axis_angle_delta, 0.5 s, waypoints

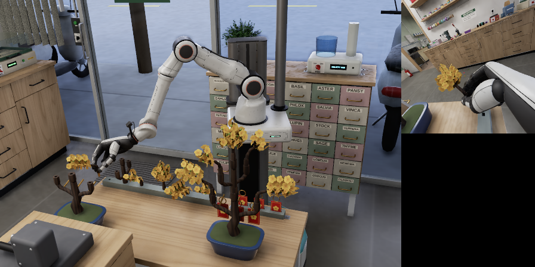R 302 -712 109, 74 -38 -56, -46 -89 -1, 8, tips 22 53 176, 34 80 177, 11 83 178, -14 61 79, -31 60 72. Base. Camera 1925 -119 1033, -90 -6 -43, -4 100 -6

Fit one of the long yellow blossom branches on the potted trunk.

position: 8.6 -2.7 7.3; rotation: 0.01 0.00 -1.00 33.7; gripper: 0.0; thumb: 0.5 3.8 -1.7; index: -0.3 -1.5 -0.6; middle: -0.4 -2.2 -1.2; ring: -0.1 0.0 0.0; little: 0.1 0.0 0.0
base: 0.0 0.0 0.0
